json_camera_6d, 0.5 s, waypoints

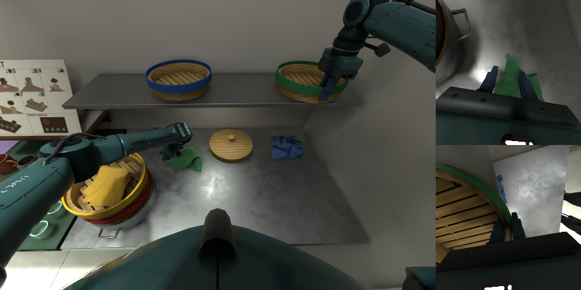R 337 -162 517, 1 70 72, 1 72 -70, 16. L -225 42 730, -48 40 78, 46 -64 61, 43. Base. Head 0 46. Camera 612, 0 -70 -72
{"right": {"position": [0.337, -0.162, 0.517], "rotation": [1.000, -0.011, 0.002, 0.010, 0.717, -0.697], "gripper": 0.016}, "left": {"position": [-0.225, 0.042, 0.730], "rotation": [-0.750, -0.650, -0.122, 0.457, -0.643, 0.614], "gripper": 0.043}, "base": [0.000, 0.000, 0.000], "head": [-0.001, 0.800]}

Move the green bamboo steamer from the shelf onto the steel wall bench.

{"right": {"position": [0.232, -0.102, 0.424], "rotation": [0.952, 0.220, -0.213, -0.306, 0.682, -0.664], "gripper": 0.000}, "left": {"position": [-0.225, 0.042, 0.730], "rotation": [-0.750, -0.650, -0.122, 0.457, -0.643, 0.614], "gripper": 0.043}, "base": [0.000, 0.000, 0.000], "head": [0.002, 0.798]}
